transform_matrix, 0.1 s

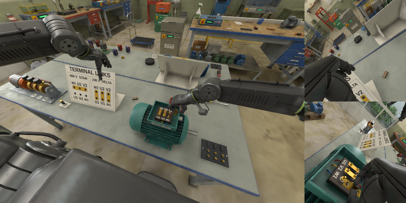R 438 12 253, -1 -1 -100, 5 100 -1, 4, tips 14 26 91, 15 48 92, 6 38 53, -9 35 47, -18 35 43. L 443 371 403, 0 0 -100, -98 -21 0, 81, tips 13 10 103, 18 -89 104, 3 -90 105, -11 -90 102, -24 -88 86. Base. Camera 127 28 677, 61 21 -77, 33 -94 0
right matrix: -0.999 0.047 -0.007 0.438 0.047 0.999 -0.007 0.012 0.007 -0.007 -1.000 0.253; gripper: 0.004; thumb: 0.014 0.026 0.091; index: 0.015 0.048 0.092; middle: 0.006 0.038 0.053; ring: -0.009 0.035 0.047; little: -0.018 0.035 0.043
left matrix: 0.209 -0.978 -0.002 0.443 -0.978 -0.209 0.000 0.371 0.000 0.002 -1.000 0.403; gripper: 0.081; thumb: 0.013 0.010 0.103; index: 0.018 -0.089 0.104; middle: 0.003 -0.090 0.105; ring: -0.011 -0.090 0.102; little: -0.024 -0.088 0.086
base: 0.000 0.000 0.000

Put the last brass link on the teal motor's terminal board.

right matrix: -0.999 0.050 -0.002 0.438 0.050 0.999 0.003 0.037 0.002 0.003 -1.000 0.238; gripper: 0.000; thumb: 0.015 0.033 0.087; index: 0.016 0.042 0.088; ring: -0.009 0.036 0.047; little: -0.018 0.034 0.044
left matrix: 0.209 -0.978 -0.002 0.443 -0.978 -0.209 0.000 0.370 0.000 0.002 -1.000 0.404
